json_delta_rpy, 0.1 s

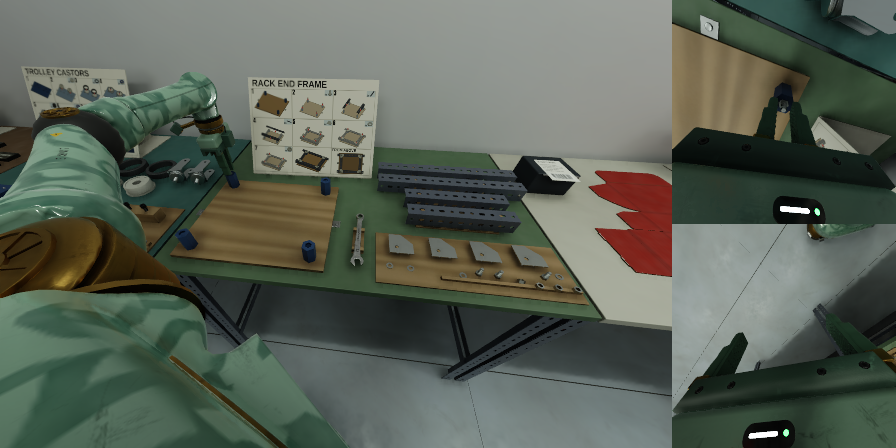R 341 -457 208, 0 -1 -100, 0 100 -1, 110. L 402 711 70, 1 0 -100, 74 68 0, 19. Base. Head 42 46. Camera 179 54 449, 51 47 -72, 67 -74 0

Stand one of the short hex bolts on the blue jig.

{"left": {"position": {"x": -0.1, "y": -0.2, "z": 1.2}}}
